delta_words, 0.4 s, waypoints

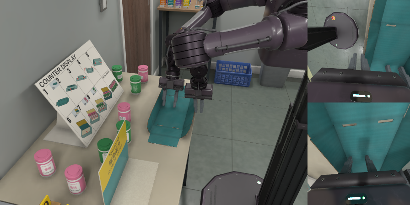R 70 696 1002, -10 92 -38, 97 0 -26, 40. L 192 667 917, 9 99 4, -96 8 25, 12. Base. Camera 712, 0 57 82, 100 0 0

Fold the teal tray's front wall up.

R right 2 down 11 away 2 tipaway 1 tipright 1 open 1 L left 40 up 11 near 3 tipaway 9 tipleft 2 open 1 B500499500
